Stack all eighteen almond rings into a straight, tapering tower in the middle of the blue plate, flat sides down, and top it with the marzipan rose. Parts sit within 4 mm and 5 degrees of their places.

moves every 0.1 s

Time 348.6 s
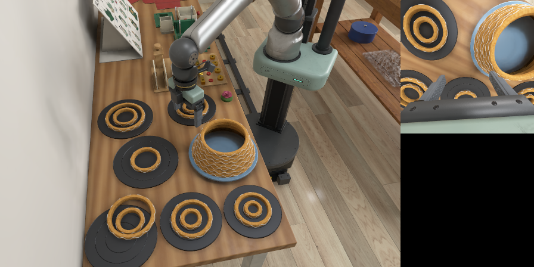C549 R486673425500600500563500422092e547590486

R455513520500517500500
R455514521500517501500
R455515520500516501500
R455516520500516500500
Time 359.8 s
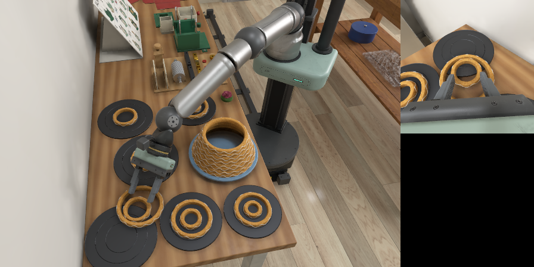C549 R456692361464563431411500546055e537635466

R497504488496502502529
R497502495
R500501498499500501500
hold
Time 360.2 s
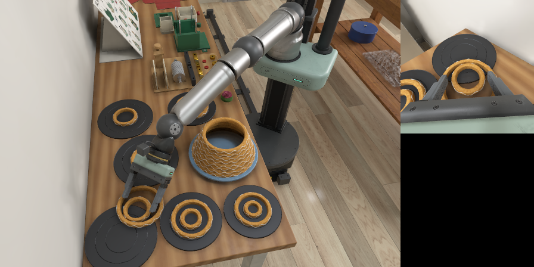C549 R455694358462559429412500547084e537641465

hold
R499506500
R499512500
R499510500
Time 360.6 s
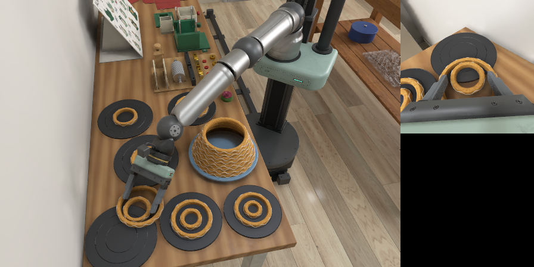C549 R455696358462559429412500547084e536642465

R500504499500501500507
hold
hold
hold
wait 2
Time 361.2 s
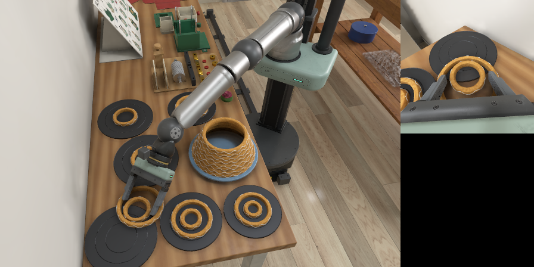C549 R455697358461559429412500548088e536644465

R500494501500499500500
R501486501
R503476503499499500500
R508471506500498500500
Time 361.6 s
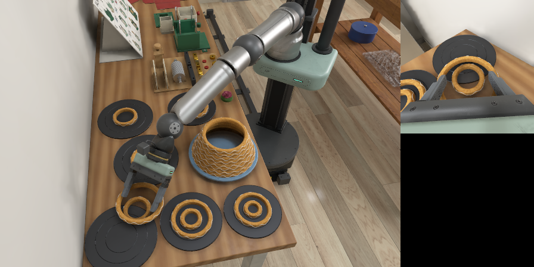C549 R455692358462559428412500547088e537638466

R516466513500498500500
R527466520500498500500
R534470526500497500500e517432522
R537476528501497500500e512439529
